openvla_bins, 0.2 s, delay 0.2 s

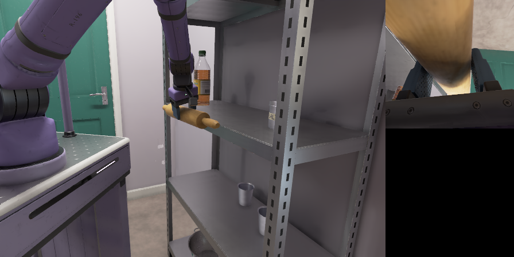R -31 -61 868, 3 82 57, -85 32 -41, 55. Camera 1206, 1 -97 -24

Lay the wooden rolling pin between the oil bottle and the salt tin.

158 114 145 128 128 128 124
